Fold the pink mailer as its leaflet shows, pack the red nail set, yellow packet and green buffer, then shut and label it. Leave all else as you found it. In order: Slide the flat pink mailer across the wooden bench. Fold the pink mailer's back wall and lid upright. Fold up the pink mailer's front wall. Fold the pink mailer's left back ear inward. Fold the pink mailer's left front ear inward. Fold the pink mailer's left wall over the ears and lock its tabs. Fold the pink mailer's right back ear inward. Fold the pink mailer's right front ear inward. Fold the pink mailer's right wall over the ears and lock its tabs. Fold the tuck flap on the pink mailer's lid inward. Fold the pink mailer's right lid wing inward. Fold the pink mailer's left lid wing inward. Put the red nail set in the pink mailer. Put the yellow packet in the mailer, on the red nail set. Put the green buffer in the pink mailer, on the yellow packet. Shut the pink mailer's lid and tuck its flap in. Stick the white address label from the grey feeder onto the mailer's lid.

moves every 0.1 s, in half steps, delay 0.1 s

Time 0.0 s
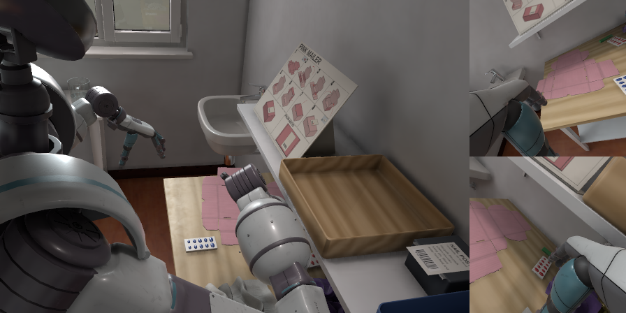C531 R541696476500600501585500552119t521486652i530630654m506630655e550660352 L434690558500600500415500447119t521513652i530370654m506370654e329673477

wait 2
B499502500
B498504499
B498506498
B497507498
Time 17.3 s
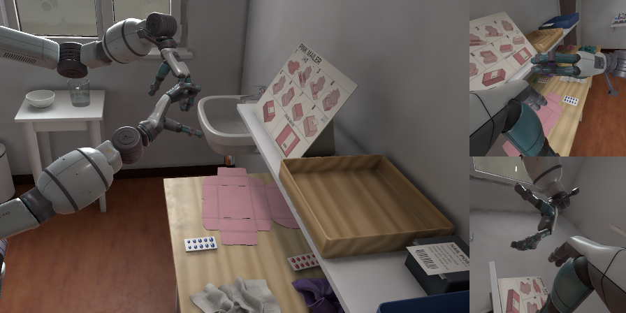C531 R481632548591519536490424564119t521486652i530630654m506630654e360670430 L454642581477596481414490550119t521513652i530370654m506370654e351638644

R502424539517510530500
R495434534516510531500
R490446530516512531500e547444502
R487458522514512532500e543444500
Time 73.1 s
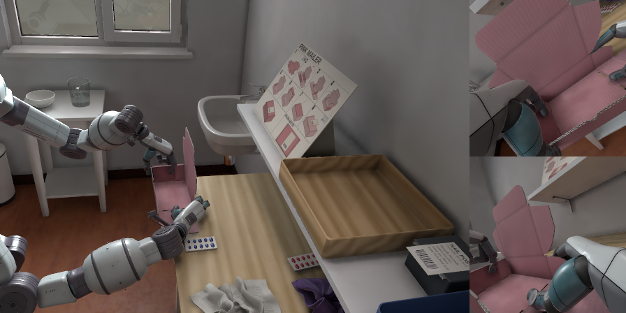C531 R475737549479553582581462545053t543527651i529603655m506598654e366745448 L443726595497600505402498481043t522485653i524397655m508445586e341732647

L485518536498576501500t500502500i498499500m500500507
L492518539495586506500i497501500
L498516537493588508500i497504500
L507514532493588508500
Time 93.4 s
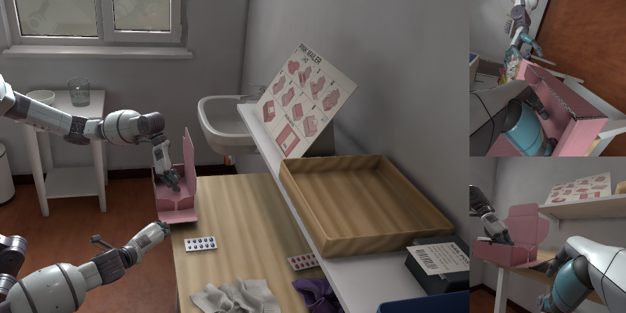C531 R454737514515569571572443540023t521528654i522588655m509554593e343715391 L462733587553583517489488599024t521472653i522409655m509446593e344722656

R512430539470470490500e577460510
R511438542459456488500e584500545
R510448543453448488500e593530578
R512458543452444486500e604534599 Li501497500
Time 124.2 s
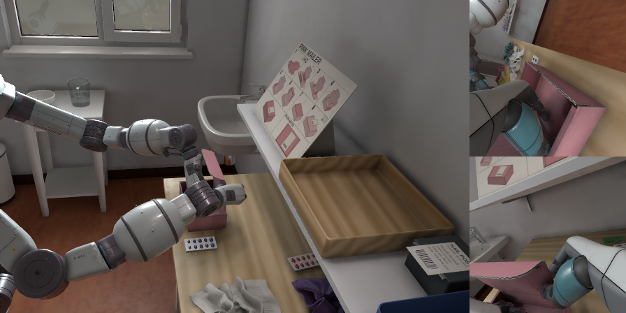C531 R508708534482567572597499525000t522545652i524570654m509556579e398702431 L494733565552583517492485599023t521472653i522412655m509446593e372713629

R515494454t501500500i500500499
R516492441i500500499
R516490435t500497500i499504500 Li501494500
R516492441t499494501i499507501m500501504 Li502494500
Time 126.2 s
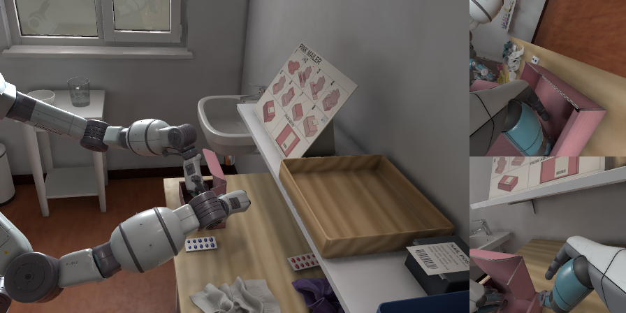C531 R509706515481577561590487543015t521534653i523583655m509554593e396698425 L493732564550585519490483598020t521470653i523413655m509446593e372713629

R460500473461434442500 L439410508t500497500i500505500
R459506476462434443500 L440424527t500497500
R461512484464434445500 L448448567t500499500i500503499
R459514496464434445500 L456470598497498502500t500492498i501510497m500500498
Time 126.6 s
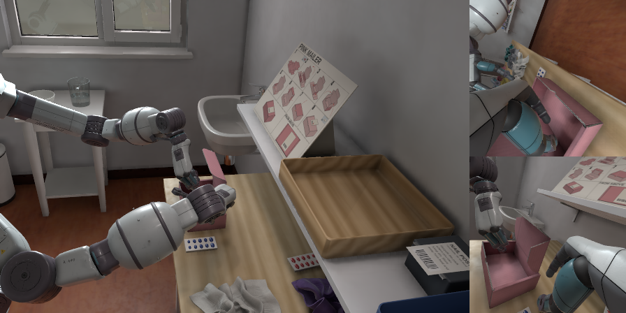C531 R501707507501596528543474587023t521528653i522588655m509555593e396694421 L479714567550584521490481598012t522465653i523420655m509446593e369709639

R453514520462434443500 L471480604484484509500t500499500i500501500m500500501
R448512541462434443500e497494492 L488482594473468518500t500497500i500502500m500500499
R450516550462434446500e500494497 L508486581459452526500t501493498i501506498m500500497
R455518554464438449500e504494502 L521490572448438531500t500501500i500498500m500500501
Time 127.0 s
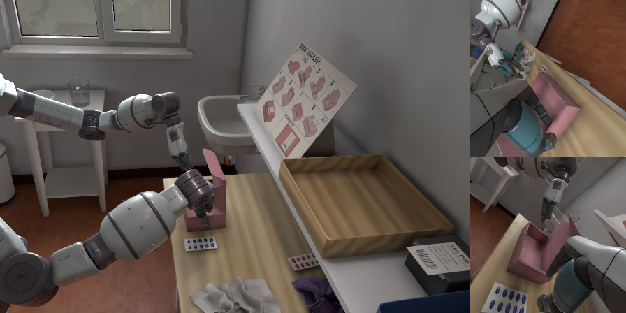C531 R494710511530595512495489599024t521528653i522588655m509555593e395694419 L474710586542589517479491597007t521462653i524424654m509446593e362710648

R464520572475456464500 L526494568445434534500i499495501m500500502
R476516591487474480500 L526492568444432532500t499505502
R486518601494488492500 L530492563446432531500
R498526597 L536494555447434530500
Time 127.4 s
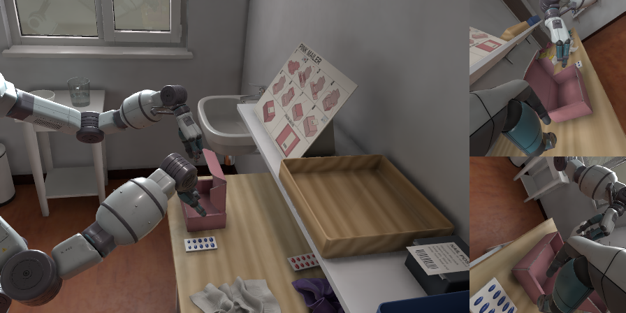C531 R486713528554584509462515591024t521528653i522588655m509555593e399695426 L478708601514598488431519570009t521463653i523422654m509446593e359715648

R520548573 L552494533447436530500
R538570547 L566496515447434530500
R546578528 L576496501446432531500
R543576520 L578496494447432530500
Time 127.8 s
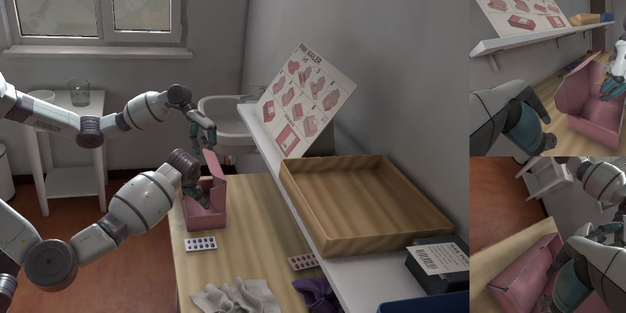C531 R491725543553584508461516591024t521528653i522588655m509555593e402701438 L489706606506588453404517520009t521463653i523421655m509446593e362717640

R528566514 L572498486454440525500
R514550505 L564502475463450520500
R506536495 L548512454478470511500e517506460
Ri499504501 L533524438e508502487
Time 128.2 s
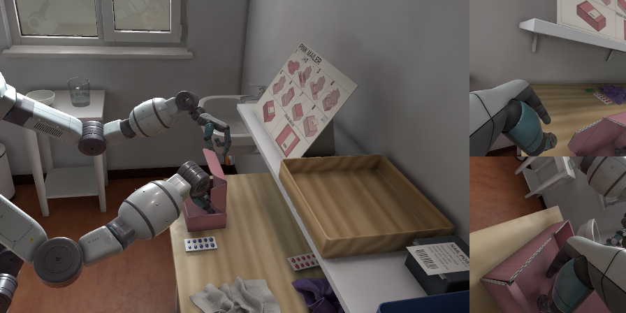C531 R496733546554584510461514591022t521528653i523585654m509554593e402704442 L504705602515570430403498477009t521463653i523421655m509446593e367718630

Ri499505501e498502494 L502524446e488512504
Ri499506501 L472514466e473528508
L458508471e468534504
Ri499507501 L461508464
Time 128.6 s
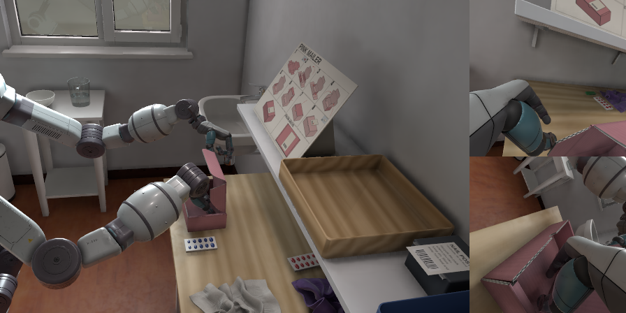C531 R496733546554583511461513591022t521527653i523585654m509554593e402703442 L502708592517570430403498475009t521463653i523421655m509446593e363723631

L478508454
Ri499508502 L495508446
Ri499509502 L509508438t503505500e508500481
L518510437t506507501e513486498
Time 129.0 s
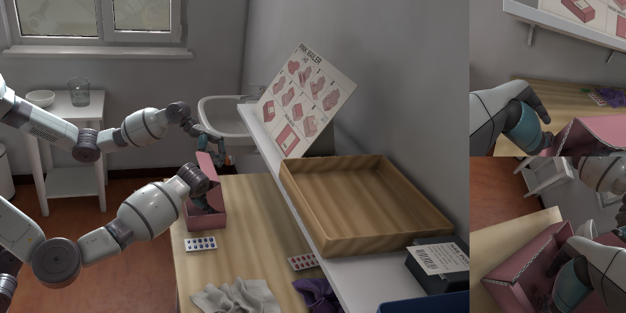C531 R496734546554583511461513591022t521527653i523585654m509554593e402703442 L497708584517570431403499475005t516458652i523421655m509446593e362725628

Ri498511502 L516510455498500501500t508507502e511486504
L511508484
Ri499510502 Lt504501501
Lt503499500
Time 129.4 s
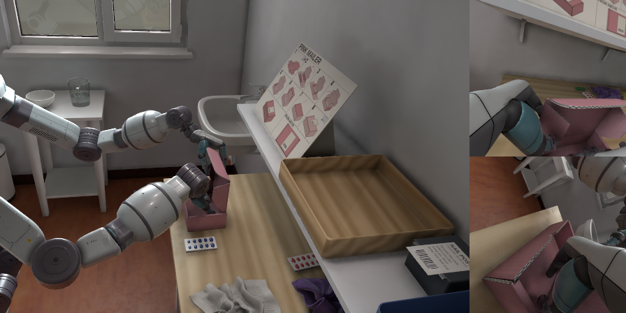C531 R496733545554583511461513591023t521527653i522587654m509554593e402703441 L499709576517570430403498475013t522467654i523421655m509446593e363724629

Ri499510501 Lt500498500
Ri499511501 Lt499497499i501504500
Lt498497499i500504500
hold
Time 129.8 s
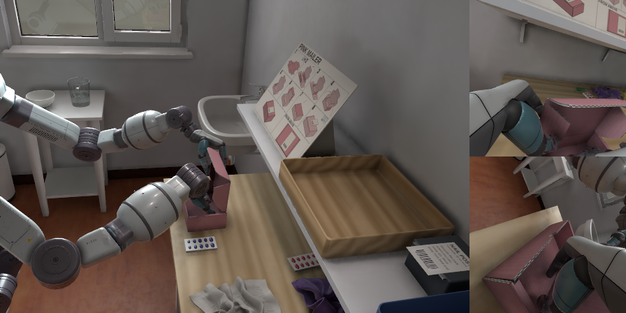C531 R496733545554583511461513591023t521527653i522587654m509554593e402703441 L499709576517569430403498475012t522467654i524423655m509446593e363724629

Ri498511502 Lt500492498i500505498m500500499
Ri498512502 Lt502478494i503517494m500500497
Lt504467489i505529488m500501496
Lt505468488i506530486m500500496
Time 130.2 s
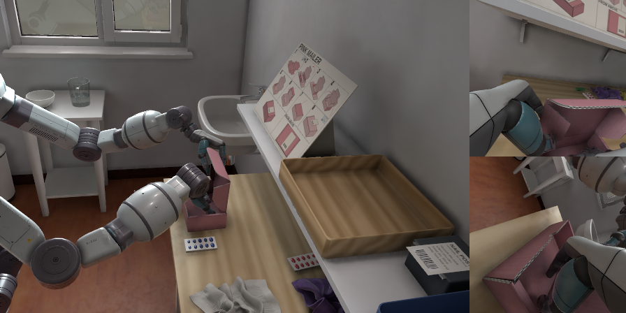C531 R496733545554583511461513591023t521527653i522587655m509554593e402703441 L499709576517570430403498475000t522457651i525429653m509446591e363724628

Lt502482493i504520491m500500496
Ri498513501 Lt501489497i502514495m500500496
Lt501495499i501508497m500500496
Lt501492497i501512495m500500496
